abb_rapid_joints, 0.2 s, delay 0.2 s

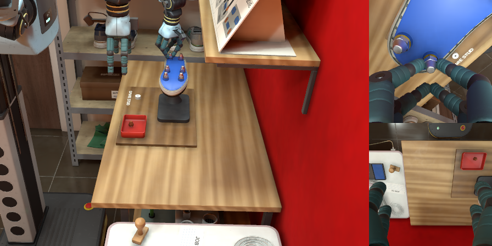R joints -18 137 32 128 -50 68 141, 359 -199 418, 0 0 -100, 0 100 0, 112, tips 19 -66 131, 19 66 131, -19 66 131, -19 -66 131. L joints 92 45 -108 90 -90 81 -99, 493 247 236, -8 11 -99, -82 -57 0, 12, tips 19 14 131, 19 -14 130, -19 -6 128, -19 6 128. Torso joints 814. Base. Camera 495 -1264 940, 4 82 -57, 100 -2 5
T_ROB_R: MoveAbsJ [-18.1,137.0,31.8,128.2,-50.2,68.2,141.3], vmax, fine, tool0;
T_ROB_R: g_MoveTo 111.7;
T_ROB_R: Set_thumb [18.6,-65.8,131.2];
T_ROB_R: Set_index [18.6,65.7,131.2];
T_ROB_R: Set_middle [-18.6,65.7,131.2];
T_ROB_R: Set_ring [-18.6,-65.7,131.2];
T_ROB_L: MoveAbsJ [91.9,44.7,-107.7,90.5,-90.1,81.5,-99.4], vmax, fine, tool0;
T_ROB_L: g_MoveTo 11.7;
T_ROB_L: Set_thumb [18.7,13.8,130.7];
T_ROB_L: Set_index [18.6,-14.1,130.5];
T_ROB_L: Set_middle [-18.6,-6.3,128.0];
T_ROB_L: Set_ring [-18.6,5.9,128.0];
Set_torso [814.0];
Set_base [0.0,0.0,0.0];

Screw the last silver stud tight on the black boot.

T_ROB_R: MoveAbsJ [-18.1,137.0,31.8,128.2,-50.2,68.2,141.2], vmax, fine, tool0;
T_ROB_L: MoveAbsJ [93.4,45.9,-109.5,93.9,-96.0,76.6,-151.0], vmax, fine, tool0;
T_ROB_L: g_MoveTo 0.0;
T_ROB_L: Set_thumb [18.8,5.3,127.3];
T_ROB_L: Set_index [18.6,-0.5,124.6];
T_ROB_L: Set_middle [-18.6,-0.2,125.8];
T_ROB_L: Set_ring [-18.6,0.3,124.7];
Set_base [0.0,-0.1,0.0];
